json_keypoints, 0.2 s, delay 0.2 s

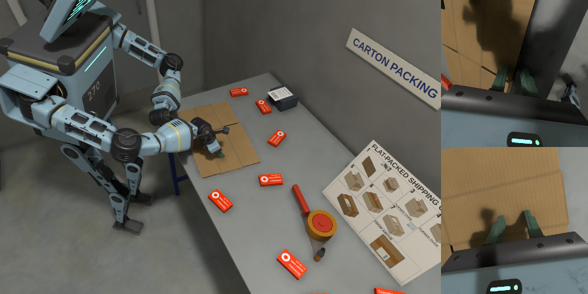R 612 -28 26, 37 23 -90, 52 -85 0, 40. L 441 14 23, 43 26 -86, -74 -45 -50, 28. Base. Camera 760 -879 1066, -11 64 -76, 98 20 2
{"right": {"points": [568.2, -55.3, 134.6, 596.8, -2.5, 26.5, 627.9, -53.3, 26.3]}, "left": {"points": [389.5, -17.4, 126.3, 423.3, 3.3, 10.5, 458.9, 25.1, 34.9]}, "base": [0.0, 0.0, 0.000]}

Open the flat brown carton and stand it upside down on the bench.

{"right": {"points": [569.4, -53.8, 126.0, 597.8, -2.2, 17.2, 629.0, -53.3, 17.6]}, "left": {"points": [404.3, -9.4, 127.9, 437.0, 10.9, 11.6, 473.7, 33.3, 36.4]}, "base": [-0.1, 0.1, 0.000]}
